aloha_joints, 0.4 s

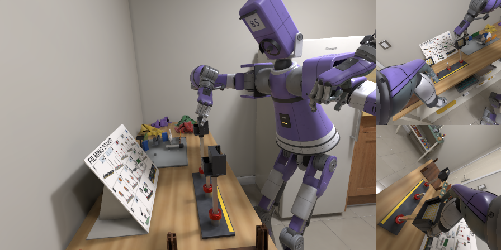R joints 114 60 -79 135 73 -65 7, 432 -110 1079, 33 -16 -93, 42 91 -1, 52, tips 15 1 125, 15 93 127, 6 44 63, -10 43 56. L joints 18 65 60 135 117 -105 19, 259 294 1163, -13 -22 -97, -86 50 0, 29, tips 15 -16 124, 15 -78 125, 7 -43 74, -10 -40 66. Torso joints 451. Base. Camera 858 626 1283, -43 -87 -25, -89 46 -6
[0.307, 1.143, 1.044, 2.355, 2.044, -1.827, 0.326, 0.31, 0.015, -0.016, 0.124, 0.015, -0.078, 0.125, 0.007, -0.043, 0.074, -0.010, -0.040, 0.066, 1.989, 1.046, -1.375, 2.356, 1.270, -1.134, 0.119, 0.55, 0.015, 0.001, 0.125, 0.015, 0.093, 0.127, 0.006, 0.044, 0.063, -0.010, 0.043, 0.056, 0.451, 0.000, 0.000, 0.000]

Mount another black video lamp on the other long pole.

[0.307, 1.142, 1.044, 2.355, 2.044, -1.827, 0.327, 0.31, 0.014, -0.015, 0.124, 0.015, -0.078, 0.125, 0.007, -0.043, 0.074, -0.010, -0.040, 0.065, 1.982, 1.053, -1.376, 2.355, 1.273, -1.126, 0.114, 0.39, 0.016, 0.014, 0.126, 0.015, 0.084, 0.128, 0.006, 0.044, 0.063, -0.010, 0.043, 0.056, 0.451, 0.000, 0.000, 0.000]
